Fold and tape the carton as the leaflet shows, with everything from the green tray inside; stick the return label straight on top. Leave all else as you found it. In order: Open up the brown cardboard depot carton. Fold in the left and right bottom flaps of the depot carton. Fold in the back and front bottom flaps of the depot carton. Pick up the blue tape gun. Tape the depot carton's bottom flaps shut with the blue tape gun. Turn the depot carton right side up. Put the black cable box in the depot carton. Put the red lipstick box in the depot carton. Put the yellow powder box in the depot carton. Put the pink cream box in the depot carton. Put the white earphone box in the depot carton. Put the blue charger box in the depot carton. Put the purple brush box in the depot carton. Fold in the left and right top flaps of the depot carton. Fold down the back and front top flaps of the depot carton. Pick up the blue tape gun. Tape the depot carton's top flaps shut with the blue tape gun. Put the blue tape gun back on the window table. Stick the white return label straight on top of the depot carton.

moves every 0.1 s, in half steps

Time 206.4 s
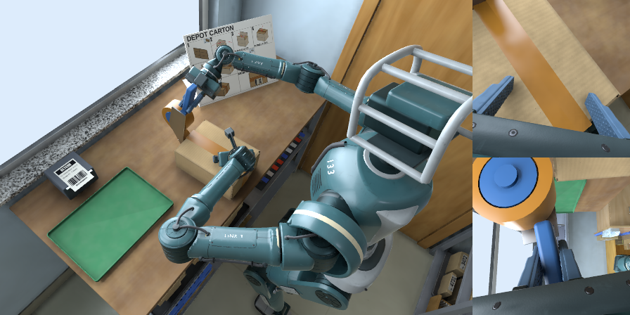C555 R474695427444550434582521446022e579679456 L515733408489581558598500518106e484679312

R505472495
R505466495497500496500
R505464495
R506466497497498496500
R507466495
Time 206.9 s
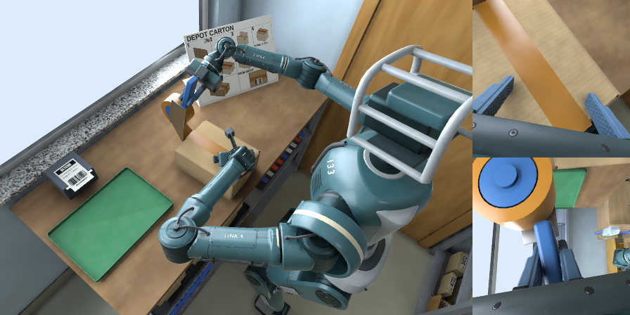C555 R474687426444550434582521446022e579676457 L515733408489581558598500518106e484679312

R509468493498498498500
R511472492
R515482490500500498500
R517490489500500500500
R519496489500500502500
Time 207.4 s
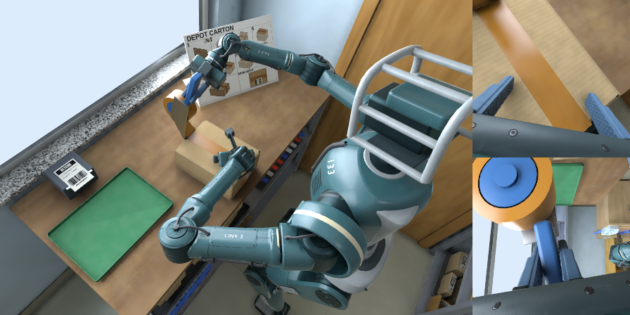C555 R478681424443549434581524447022e582674460 L515733408489581558598500518106e484679312

R520500487500500500500
R522502486 L500502500
R520502487498500498500 L500500500
R513488492500500500500 L500488500
R506470497 L500474500
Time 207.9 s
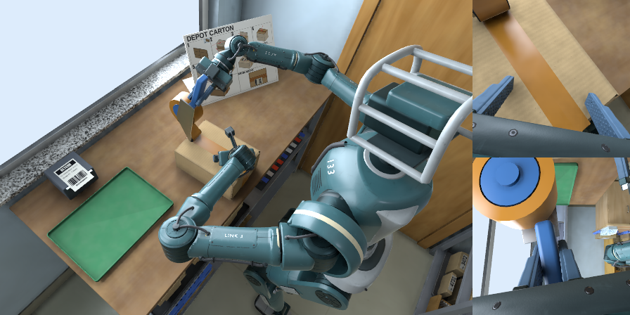C555 R482680421443550435581524447022e587674463 L515732408489581558598500518106e484679312

R502454498 L498466500e496474499
R502454498503500506500 L500466498
R502472500501500506500 L502480498
hold
hold
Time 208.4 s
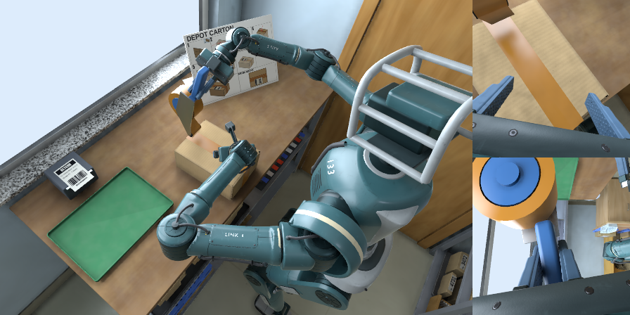C555 R483673421442549435581526447022e586670463 L515726408489581558598500518106e483675312

hold
hold
hold
R502496500
L502500500
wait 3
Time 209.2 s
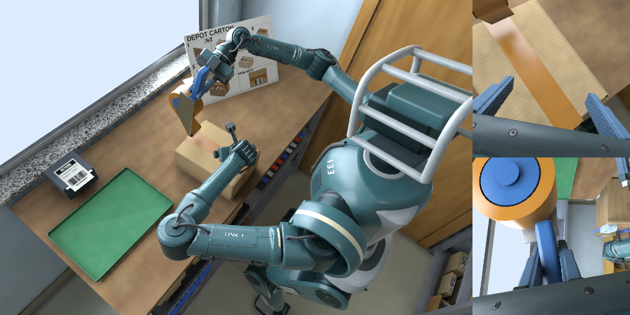C555 R483673421442548435581526447022e586670463 L515726408489581558598500518106e483675312

R523482545 L495486491
R548470588502500500500 L485472484
R567486595509502495500 L474472488
R578518575514502488500 L463482494498502500500
R586546561522504482500 L449490500
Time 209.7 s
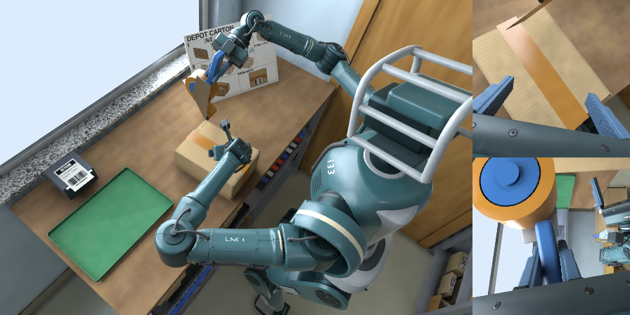C555 R496671439444555439581524447022e598668469 L510721405489581557598500518106e483671307

R596564556527504478500 L444494507498502498500
R601570553529504475500 L442494507498504498500
R601570551529504475500 L442494507498504500497
R601572551528506473500 L440494507498504500500e499486496
R601574553530506473500 L439496510498504500500
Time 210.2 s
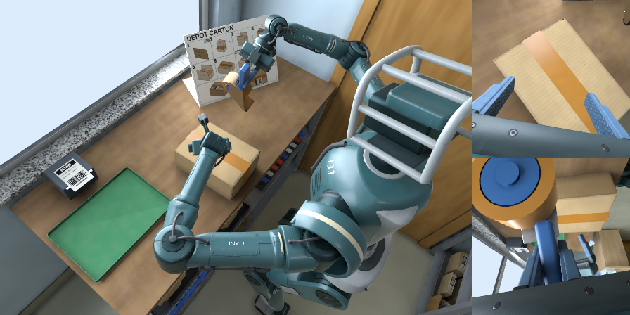C555 R523691454457580459584519448022e619668475 L493720407492583556599500514103e483669304

R598574558534506470500 L435498512496502501500
R595576562537506466500 L432498519496504501500
R591578567539506464500 L427500524496504501500
R590578569541508463500 L425502526498504500500
R590576569541508461500 L425502524498504500500
